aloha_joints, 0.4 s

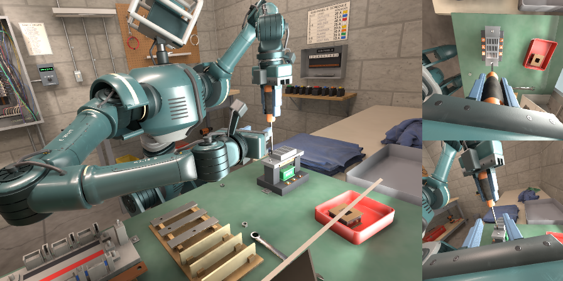R joints 61 62 -69 114 -19 43 95, 398 -74 220, -4 100 -5, 100 4 0, 44. L joints 139 15 -119 99 137 -74 125, 392 29 249, 0 -1 -100, 87 -50 0, 33. Torso joints 374. Base. Camera 643 -582 401, -58 75 -33, 81 58 -10
[2.430, 0.255, -2.082, 1.732, 2.384, -1.292, 2.184, 0.30, 1.073, 1.088, -1.197, 1.989, -0.337, 0.757, 1.664, 0.40, 0.374, 0.000, 0.000, 0.000]

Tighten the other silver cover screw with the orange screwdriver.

[2.406, 0.239, -2.089, 1.760, 2.360, -1.247, 2.211, 0.00, 1.073, 1.088, -1.197, 1.990, -0.338, 0.756, 1.665, 0.40, 0.374, 0.000, 0.000, 0.000]
